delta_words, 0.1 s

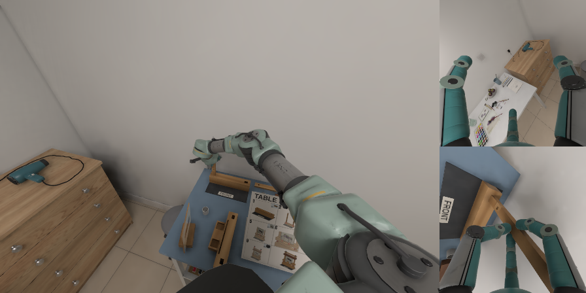R -35 618 697, 15 80 58, 21 -60 77, 14, tips 0 -12 143, 16 5 145, -15 4 145. L -603 136 -239, -57 30 76, 81 4 59, 142, tips 0 82 147, 71 -41 147, -71 -41 147. Base. Head -32 36. Camera 800, 0 60 80, 100 0 0

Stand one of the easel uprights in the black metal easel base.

R down 7 tipaway 0 close 14t500500500i491499496m510499496 L right 0 B500500500 E501500
